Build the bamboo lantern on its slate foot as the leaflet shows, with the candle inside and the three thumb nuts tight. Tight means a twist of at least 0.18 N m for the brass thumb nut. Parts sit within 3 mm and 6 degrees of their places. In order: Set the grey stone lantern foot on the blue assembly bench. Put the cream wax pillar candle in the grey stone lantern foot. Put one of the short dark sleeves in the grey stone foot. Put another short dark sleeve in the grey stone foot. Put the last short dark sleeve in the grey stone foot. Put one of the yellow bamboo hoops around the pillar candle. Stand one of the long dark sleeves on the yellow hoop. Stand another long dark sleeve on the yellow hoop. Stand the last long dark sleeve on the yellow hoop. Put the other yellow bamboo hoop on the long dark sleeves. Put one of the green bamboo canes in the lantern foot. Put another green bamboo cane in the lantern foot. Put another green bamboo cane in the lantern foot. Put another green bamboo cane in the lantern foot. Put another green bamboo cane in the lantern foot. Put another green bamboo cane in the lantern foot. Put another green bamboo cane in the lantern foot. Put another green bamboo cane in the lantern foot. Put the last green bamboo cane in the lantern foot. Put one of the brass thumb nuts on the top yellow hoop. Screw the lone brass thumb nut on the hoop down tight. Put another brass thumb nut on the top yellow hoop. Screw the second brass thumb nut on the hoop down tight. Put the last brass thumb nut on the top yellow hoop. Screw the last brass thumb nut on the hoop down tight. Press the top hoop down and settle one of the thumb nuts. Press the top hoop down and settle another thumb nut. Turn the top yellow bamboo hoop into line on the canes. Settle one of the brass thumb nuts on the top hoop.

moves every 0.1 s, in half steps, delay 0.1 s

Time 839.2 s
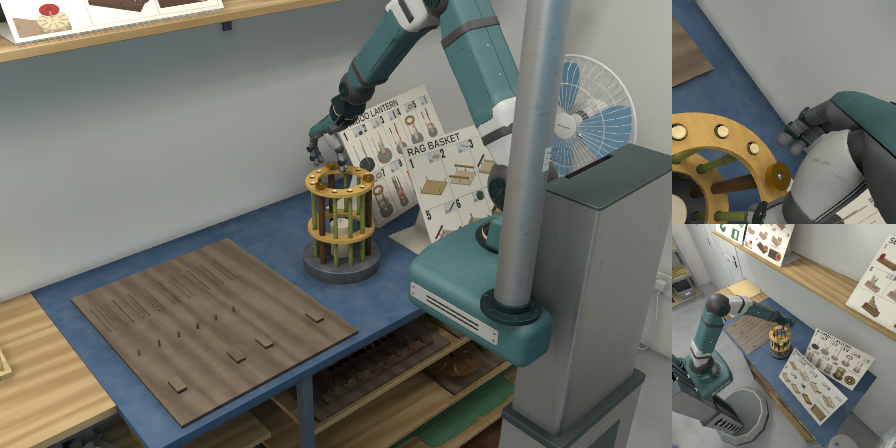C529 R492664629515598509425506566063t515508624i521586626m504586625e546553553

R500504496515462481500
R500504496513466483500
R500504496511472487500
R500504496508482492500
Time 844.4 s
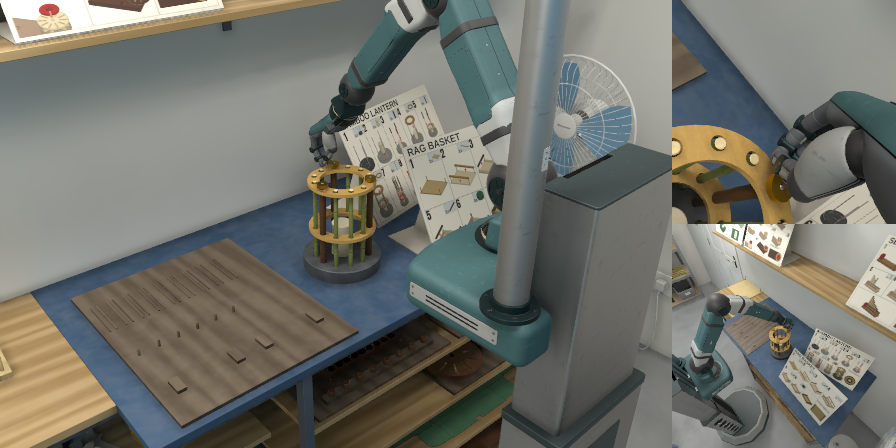C529 R490664630509599505432503574000t520556615i521562623m505556624e546553554

Rt500511494i499483494
R508504494498502500500t500512494m500486494
Ri500482493m501487494
R510506494t499506497i499487496m501489496
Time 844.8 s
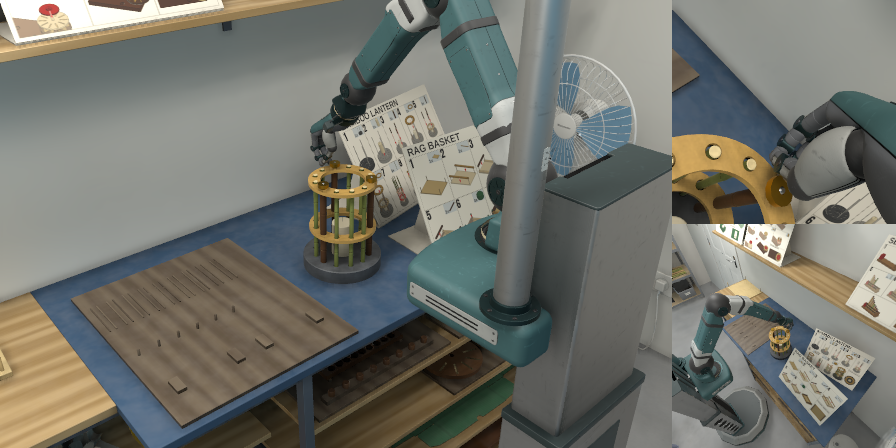C529 R490664630507600504435501576000t519557616i521562624m504552624e547553553

Rt498499500i499492498m501492497
R502498498500500500500t497492503i499497500m502495499
Rt496485505i501502501m501496499
Rt497484505i501505501m500496498
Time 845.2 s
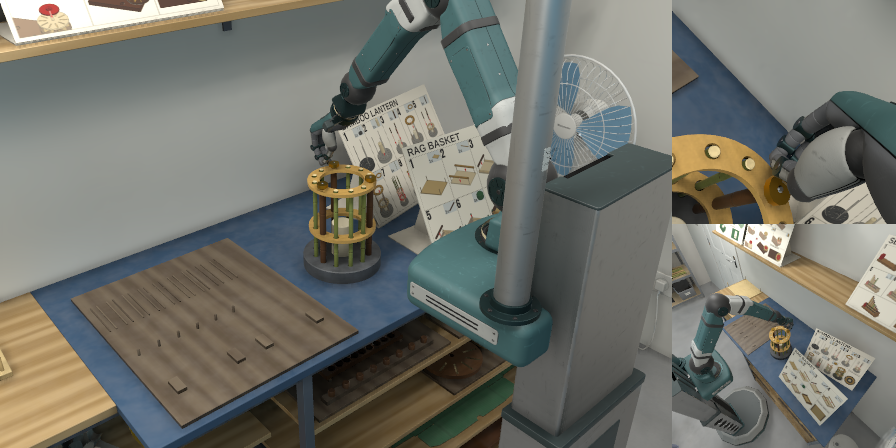C529 R490663630506600504435501576000t518552618i521562625m504556627e547553553

Rm500493497
R508502496t498488504
Rt498492504i500498500m500493497
Rt500505499i499488497m500488495
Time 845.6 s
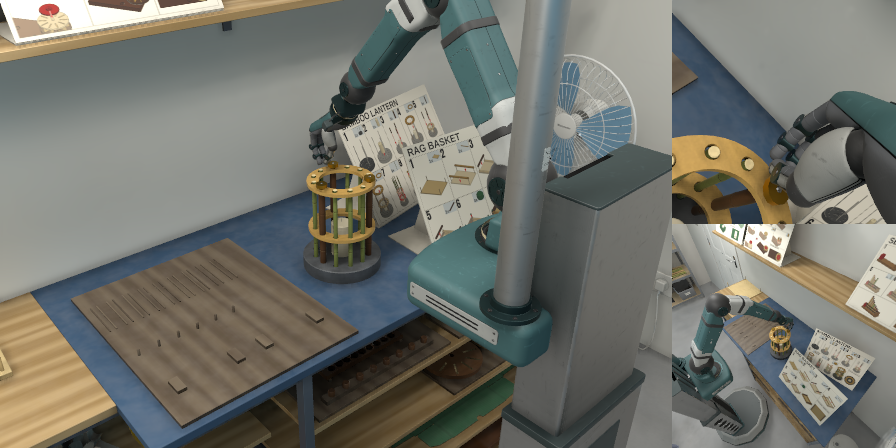C529 R490663631506600504435501576000t517549618i521566626m504556627e547553553

R506502498t502517492i499479492m501484491
R504500500t502520489i499480491m501482490
R502498502m501482490
R500496500t502517491
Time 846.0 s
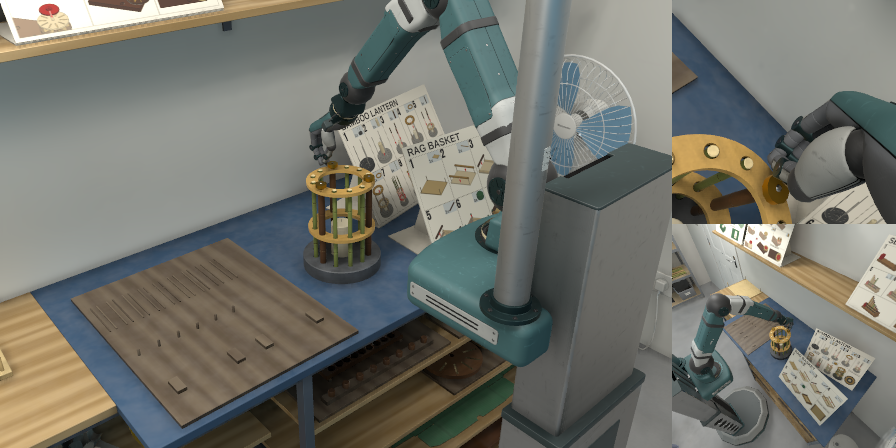C529 R490663631506600504435501576000t518554617i522559624m508554627e546553554

R500494500
Rt503516491i498483493m501485492
Rt503516490i498482492m502486492
Rt503513492i498484493m502489494
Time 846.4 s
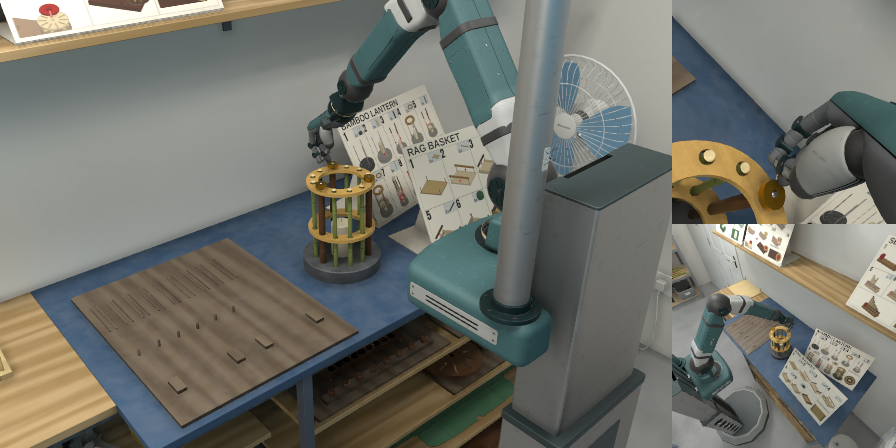C529 R489662632506600504435501576000t516556617i521560624m503549624e546553554

R502500500500500500500i499483493m502489494
Rt503514491m502489494
R504498498t504514490
Rt503514489i499483493m502490494
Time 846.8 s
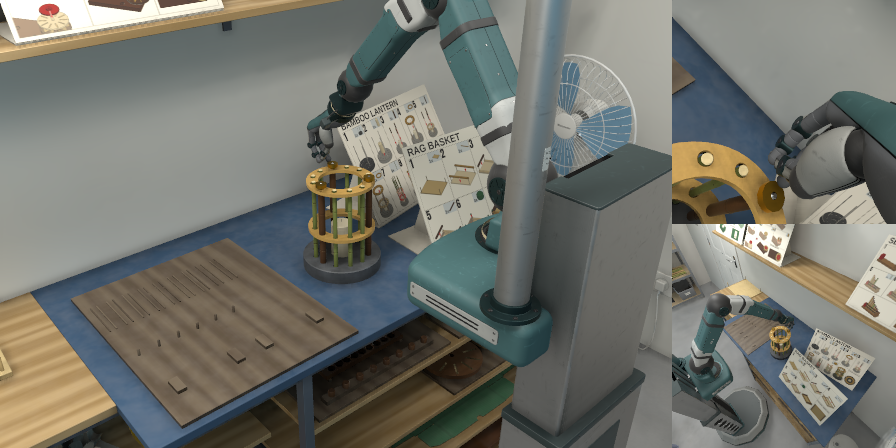C529 R489662632506600504435501576000t516556617i522560624m504547624e546554554

R502500496
Rt501511491i499486494m500490494
R502498498t500504496i498491497m501493496
R500494500t500500498i499495499m500495497
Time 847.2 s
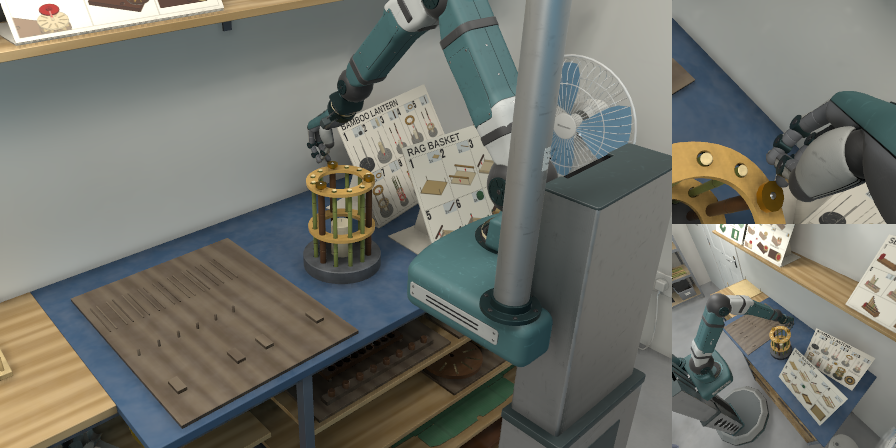C529 R489662632506600504435501576000t516556616i524558623m505547624e546554554

R500490500t499495500i499497500m499498498
R500486500t497484504i500502502m499507500
R502490500t497466506i500517503m499523503
R502494498t497466506i500520503m499529504
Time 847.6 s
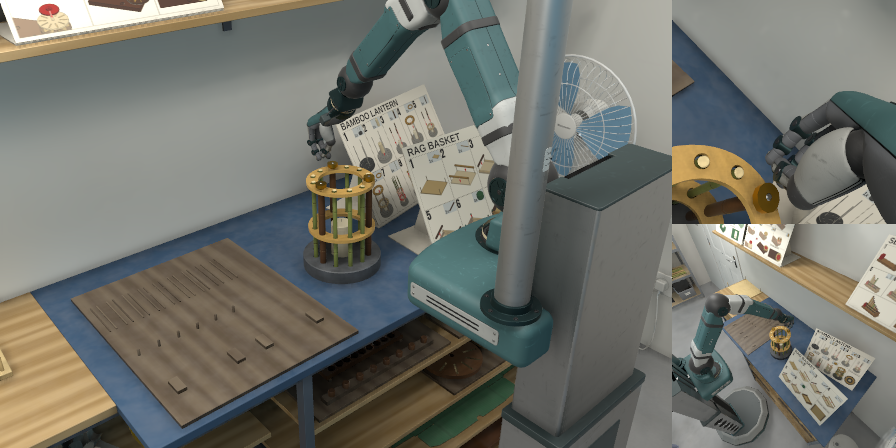C529 R488660632506600504435501576000t516547617i523559625m504548623e547553553

R504498496t499476504i499515501m500520502
R506500494i499505500m500510500
R508500492t501497501i499500499
R508500492t501500501i499499499m500502500
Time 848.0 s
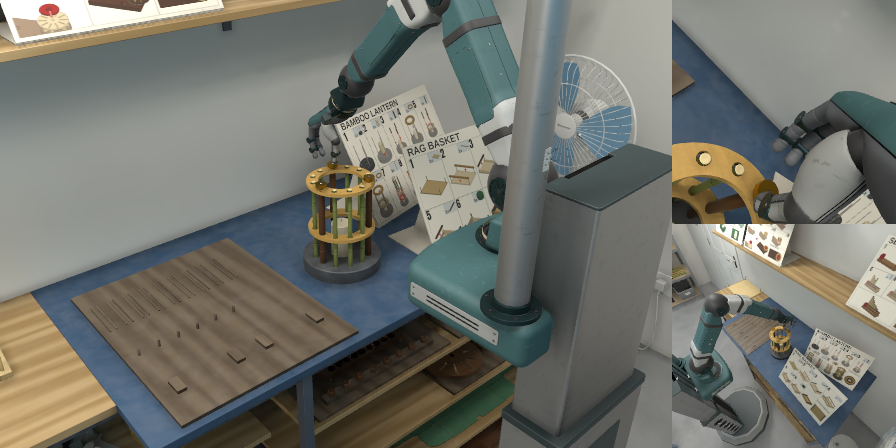C529 R489660631506600504435501576042t514517623i523577627m504573625e547552553

R508500492
R506500494t500501501
R504500494i499499500
R504500496
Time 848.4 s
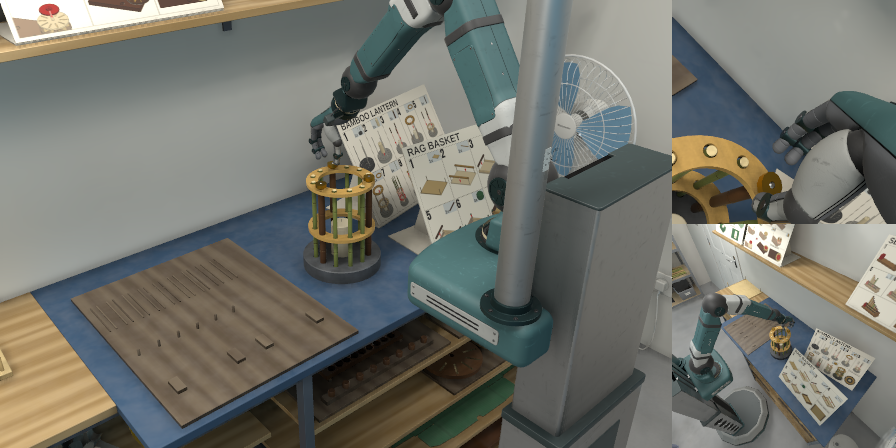C529 R491660629506600504435501576042t515518624i522576626m504574626e548551551

Rt501501501i499499500
Ri500499499
hold
Rt500501500
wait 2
R504500504504496498500t500490500i500510500m500510500
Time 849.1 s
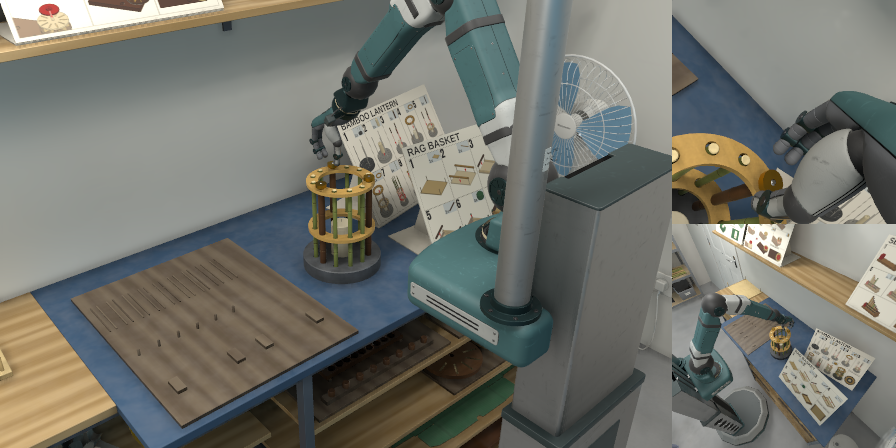C529 R491660629506600504435501576040t515519625i521574625m504574626e548551551

R508502506506492496500
R506504504508484490500
R502506500507476486500i500503500
R500508498509472484500
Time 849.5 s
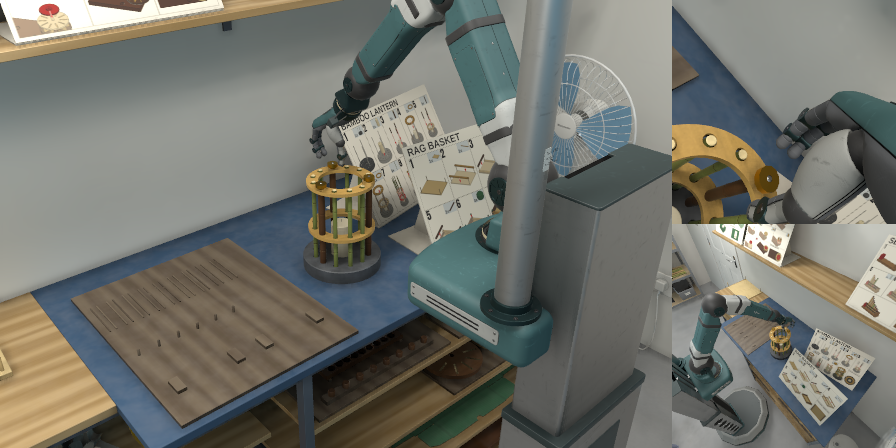C529 R492660630510599508430501572058t515510625i521583625m504584626e548551551

R500510496511472483500
R500512496513468481500
R498512496513468481500
R498512498510480490500
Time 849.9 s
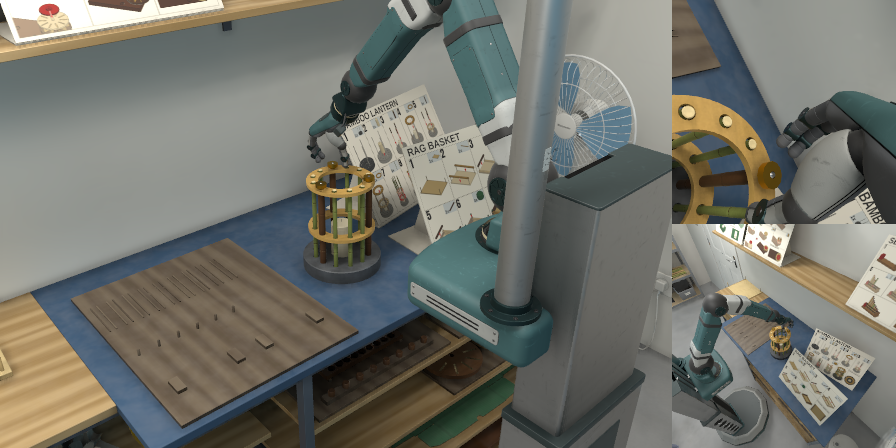C529 R493662630519596520417505555060t515509625i521584625m504584626e547552552

R500512498
R502510498
R500506500
hold
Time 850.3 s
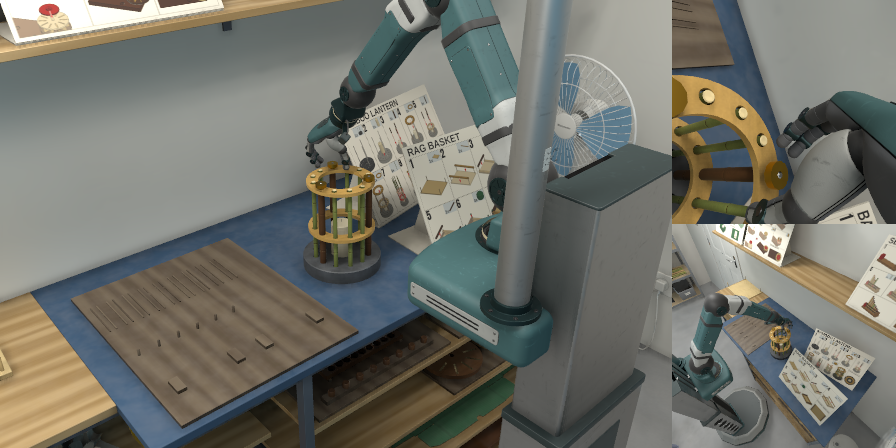C529 R493664629522594526413507548060t515509625i521584625m504584626e546553552

R500500500
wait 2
Rt500505500i500495500m500495500
hold
Rt500505500i500495500m500495500
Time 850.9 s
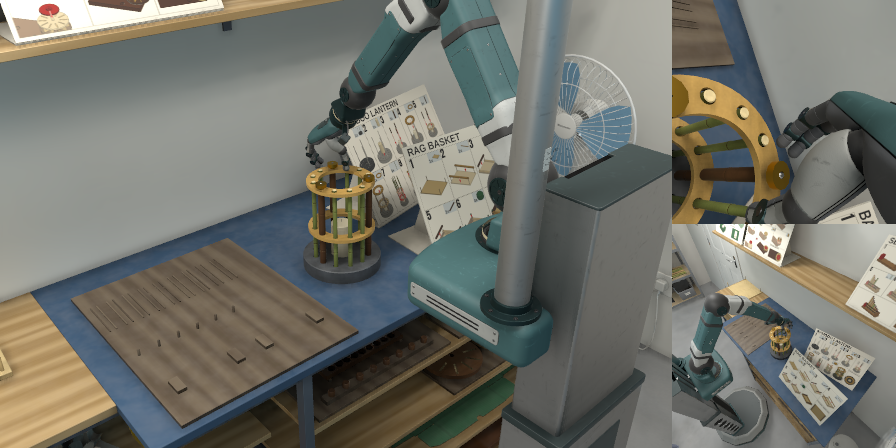C529 R493665630522594525413507548058t515510625i521583625m504583626e546553553

Rt500504500i500495500m500494500
Rt500504500i500495500m500494500
Rt500504500i500495500m500494500
Rt500504500i500501500m500494500
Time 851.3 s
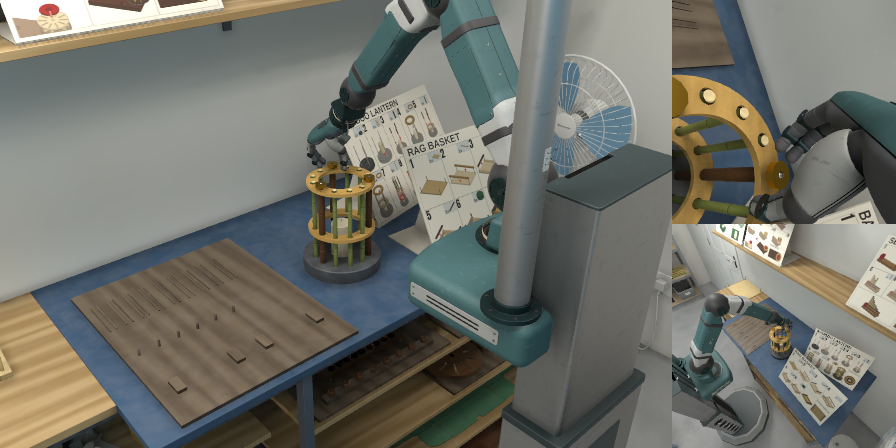C529 R493665630521594525413507548046t515516625i521577625m504576626e546553553

Rt500504500m500494500
Rt500505500m500494500
Rt500505500m500494500
Rt500505500m500494500
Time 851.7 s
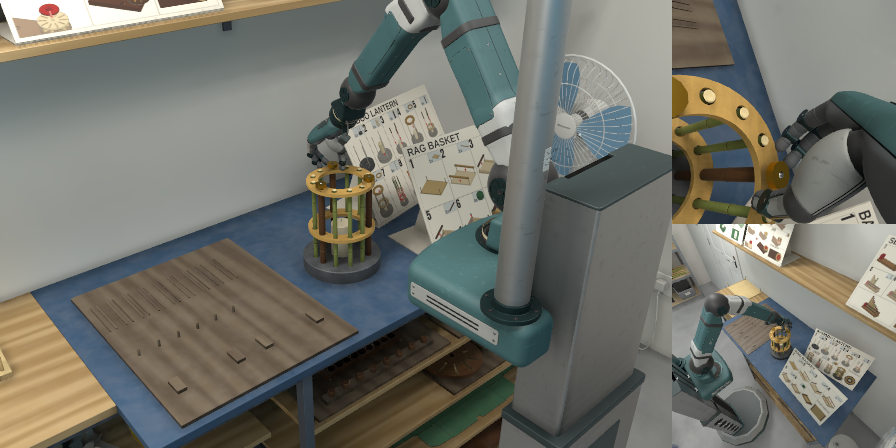C529 R493665630521594525413507548038t516520625i521578625m504569626e546553553

Rt500505500m500494500
Rt499505500m500499500
Rt499505500m500500499
Rt500505500
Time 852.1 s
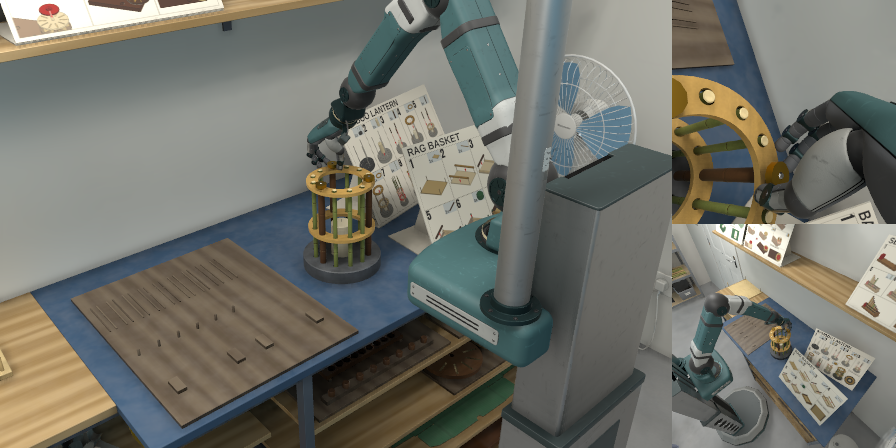C529 R492665630521594525413507548030t515526625i521578625m504564626e546553553

Rt500505500
Rt500503499i500498500m500497499
Rt501508497i500493499m500495498
Rt501513496i500490499m501493498
Rt501515495i500490498
Ri500491499m501493498
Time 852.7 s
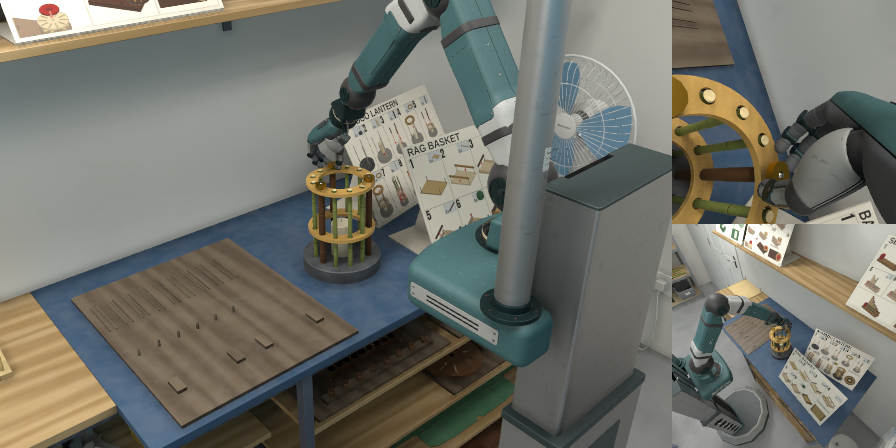C529 R493665630521594525413507548024t516530624i521576625m504564625e546553553

hold
R500502500i500495500m500492497
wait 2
R500504500t501524491i500490498m500489496
Rt503535484i500482495m500485493
R502506500t503536483
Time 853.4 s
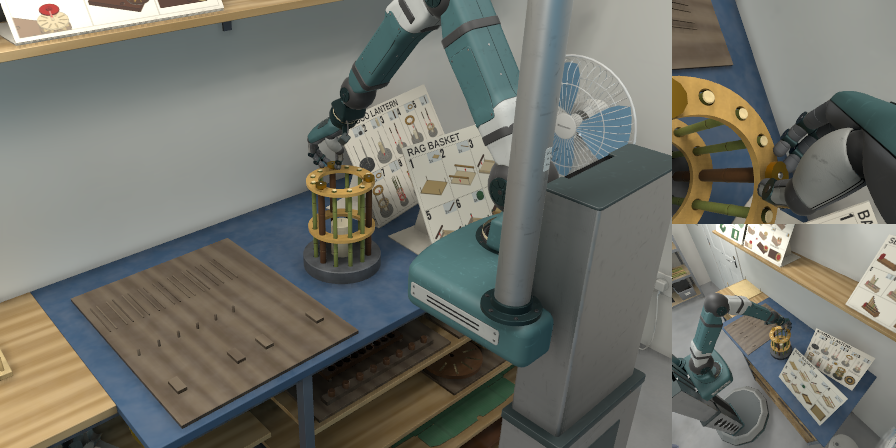C529 R492664629521594526413506548022t516531624i520572625m504564626e546553552

Rt503537483i500481495m501484493
R500506502498498496500
Ri501480494
R502506502
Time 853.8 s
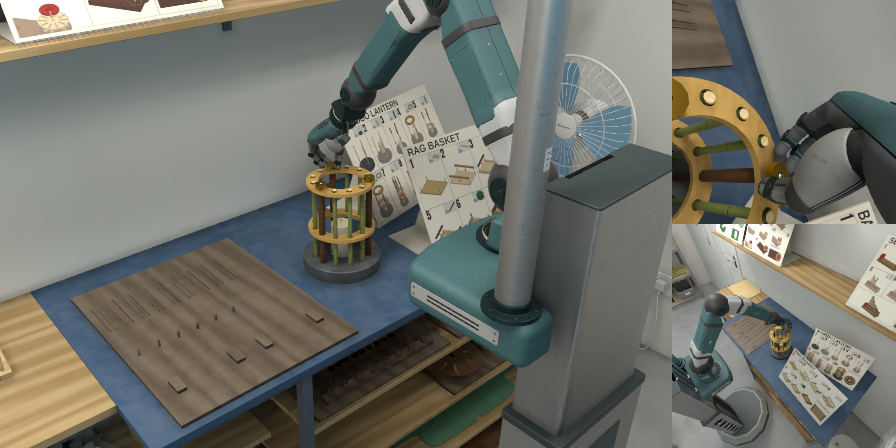C529 R492665629521594526413506548021t516532624i520572625m503563626e546553552

hold
R502506500498500498500
R502506502496504500500
R500506502494508502500t501536482
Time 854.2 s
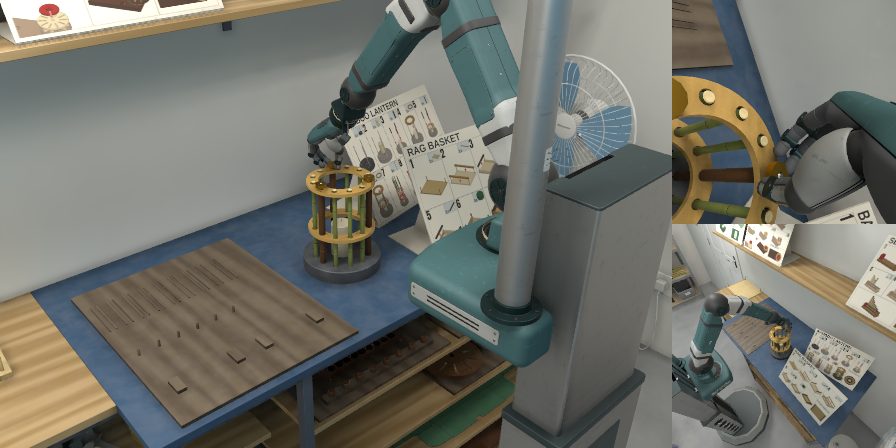C529 R492665629521594526413506548021t517532624i520572625m503563626e546553552

R500506502492512504500
R502504504492516506500
R502504504490518508500
R502504504490520510500
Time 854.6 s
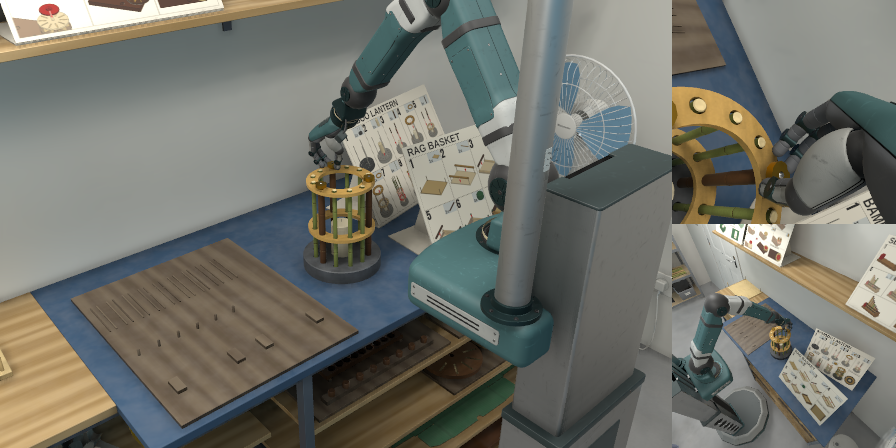C529 R492665630518596519418504557020t515532624i521571625m503564626e546553553

R502502506490522510500
R502502506491522512500
R500502506491522512500t504535483i498482495m502483492
R500502506493522514500
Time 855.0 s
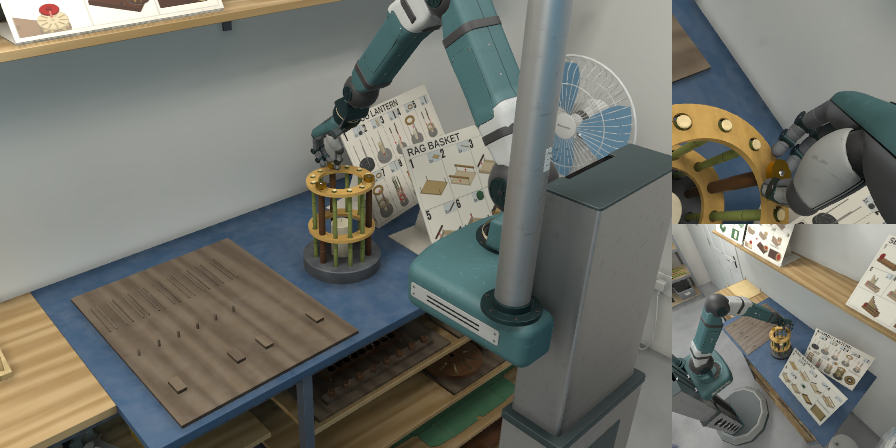C529 R493665630512599511427501569019t513532624i522570625m503564626e547553553

R502502506493522514500
R500502504493520512500t506536483i500486496
R498502502496512508500
Ri500491497m501482492
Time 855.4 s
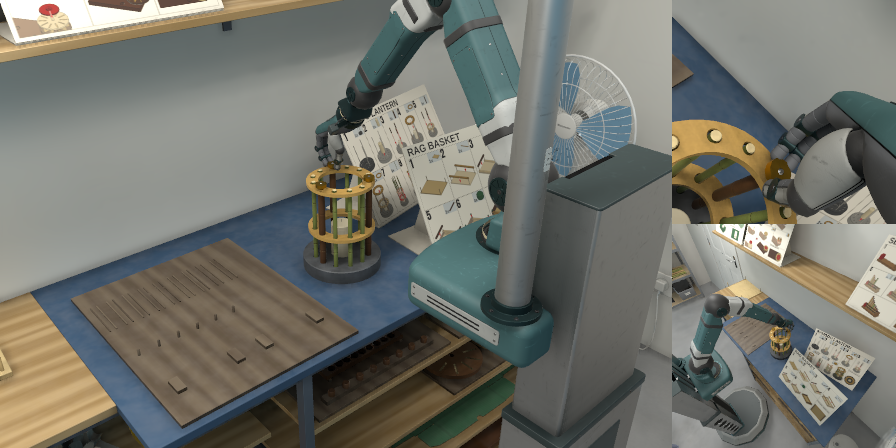C529 R493665630504600505438498579017t512532624i521564624m504564626e548553553

hold
hold
R498500500t508536483m500481491
hold
hold
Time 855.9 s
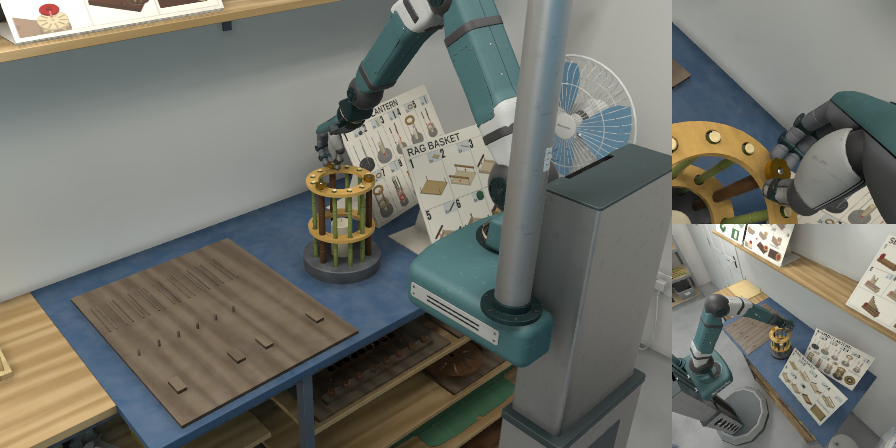C529 R493665630503600505439498579017t512533624i522565624m505565626e548552553

hold
R500500500t509535483
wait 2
R498500500
Rt506525490i499493498m500485494
Rt502508498i500498500m500495499
Rt500499500i500501500m500501500
Rt500497500i500503500m500503500
Rt501494500i500506500m500505500
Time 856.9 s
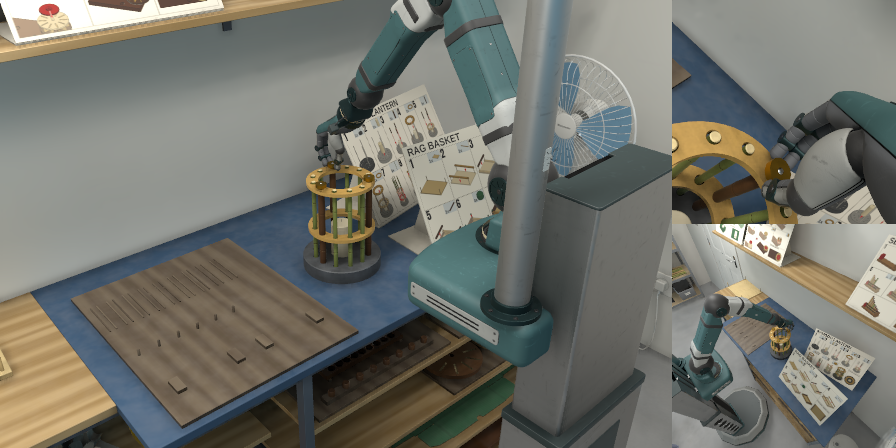C529 R493664630503600505439498579020t512531624i522566624m505567626e548552553

Rt502487500i500512501m500509499
Rt503488500i500508501m499507499
Rt502493500i499502501m499504499
Rm499500500
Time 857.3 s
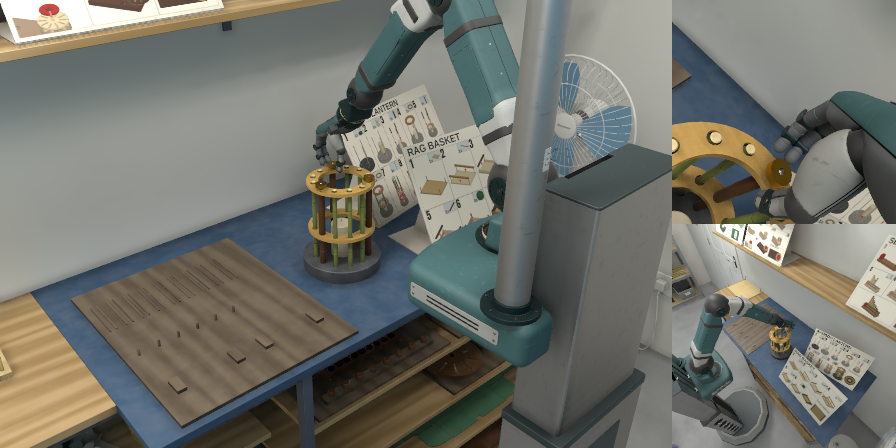C529 R493665630503600505439498579041t514519624i522576625m505575625e548552553

hold
hold
hold
R498498502500498498500t500493500i500508500m500507500
R496498502502492494500t500489500i500512500m500511500
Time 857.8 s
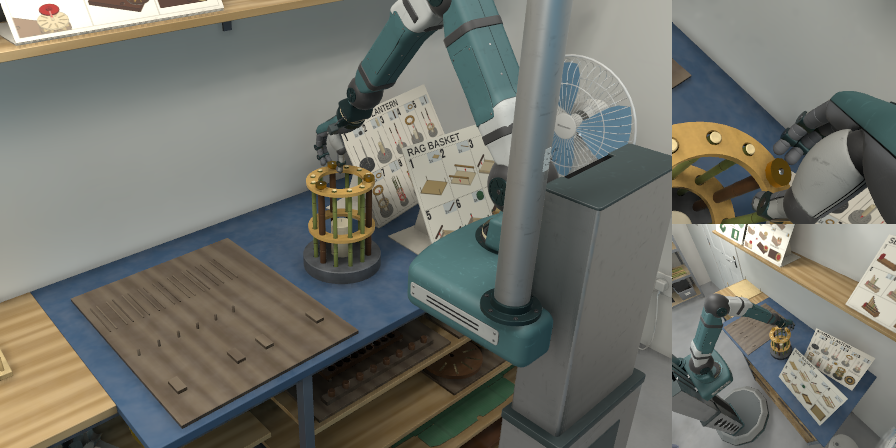C529 R493665630503600505439498579041t515519624i521574625m504575625e548552553

R494498498504484490500
R496500496505476484500
R498500496509470482500
R498502496511466479500
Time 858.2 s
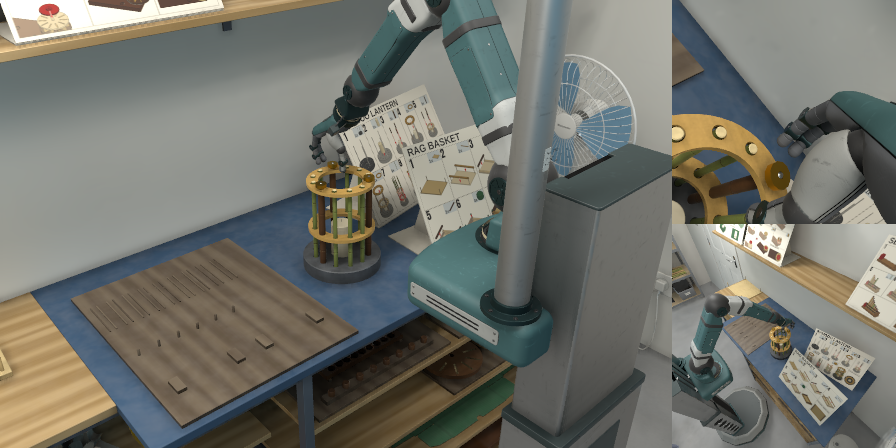C529 R492664630511599509428502570062t515508624i521586625m504585625e547553553

R498502494513464479500
R498502494515464479500
R500502496517466481500
R500504496515468483500
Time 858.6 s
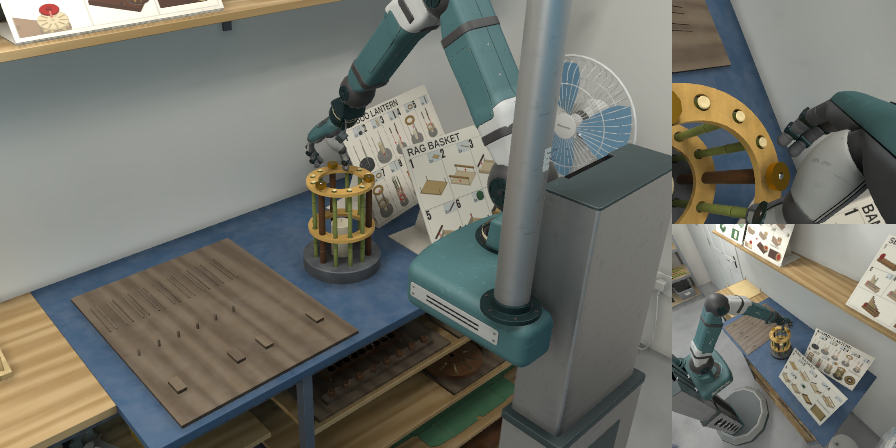C529 R492664629521595524413507549062t515508624i521586625m504585625e546553553

R500504496510480490500
hold
hold
hold
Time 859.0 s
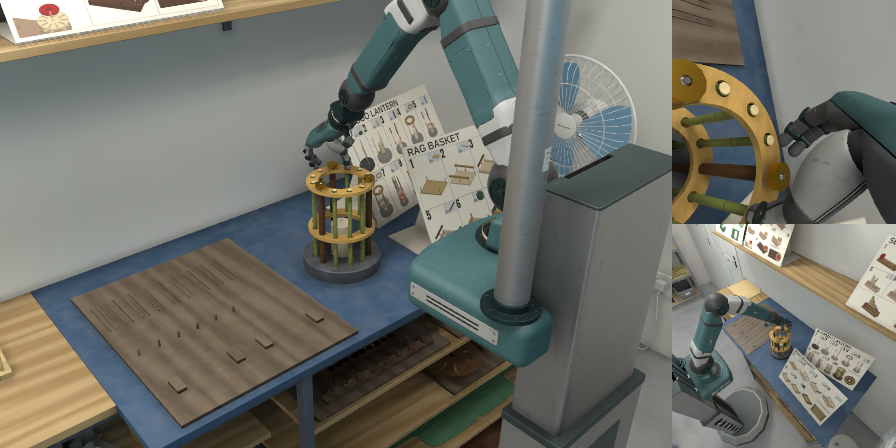C529 R492665629524592532408510539062t515508624i521586625m504585625e546553552

Rt500507500i500495500m500495500
hold
Rt500507500i500495500m500495500
Rt500505500i500495500m500495500
Rt500504500i500499500m500495500
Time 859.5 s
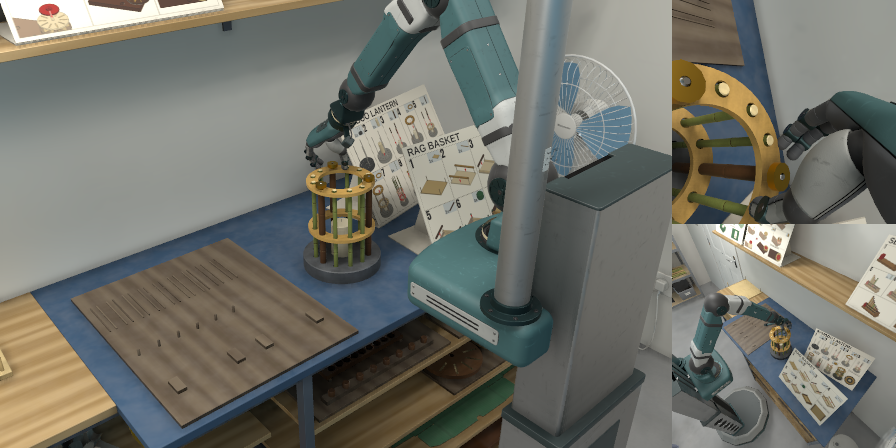C529 R492665629524592532408510539051t515515624i521581625m504580625e546553552

Rt500503500m500495500
Rt500503500i500501500m500495500
Rt500503500m500495500
Rt500503500m500495500
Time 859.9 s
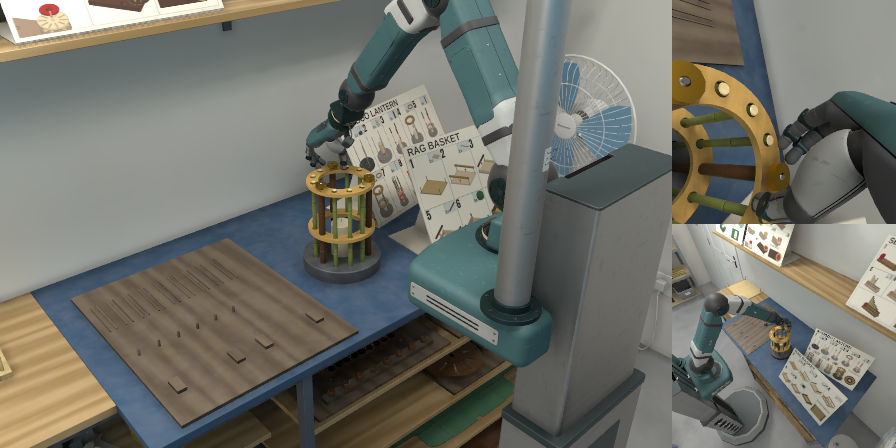C529 R492665629524592532409510539044t515518624i521582626m504574625e546553552

Rt500503500m500495500
Rt500503500m500495500
Rt500503500m500495500
Rt500498500m500495500
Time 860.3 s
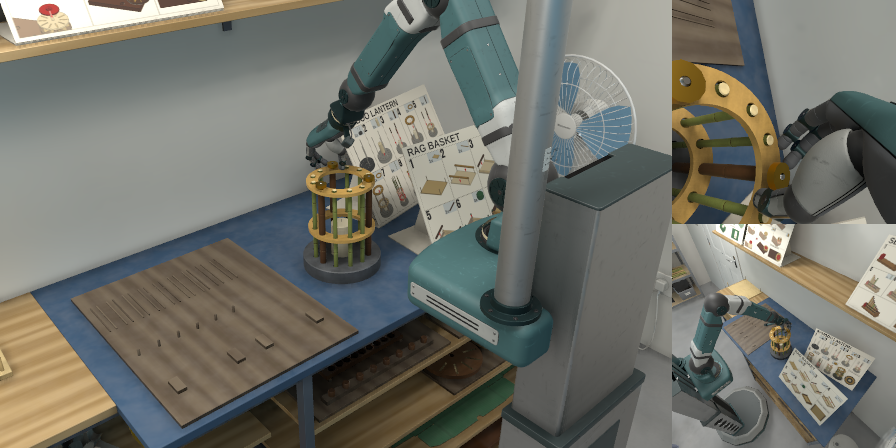C529 R492665629524592532409510539038t515522624i521582626m504568625e546553552

Rm500495500
Rt500499500m500499500
Rt500505500i500497500m500499499
Rt501511498i500493499m500497498
Rt501515497i500490499m500495498
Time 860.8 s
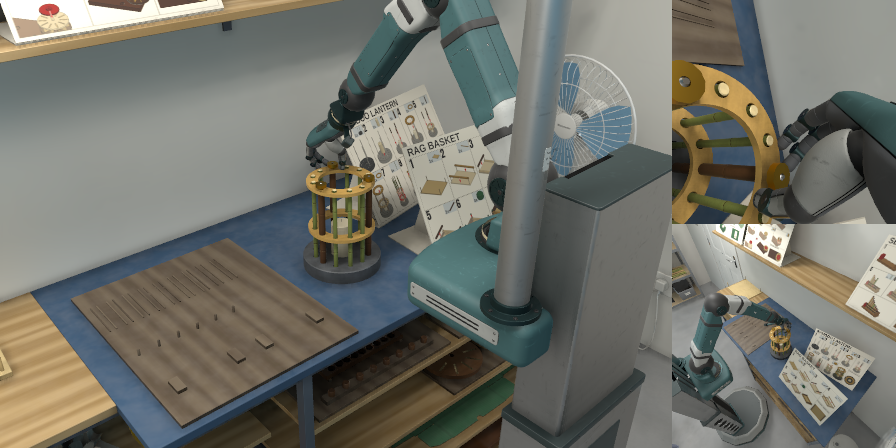C529 R492665629524592532408510539035t515523624i521581626m504565626e546553552

Rt501512497
Rt500510498i500490499m500494498
Ri500490499
Rt500510498i500489499m501493498
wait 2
R502502500t501520493i500484497m500491496
R502502500498502500500t502531487i500476494m500487494
R502502500498504502500t502531486i500476494
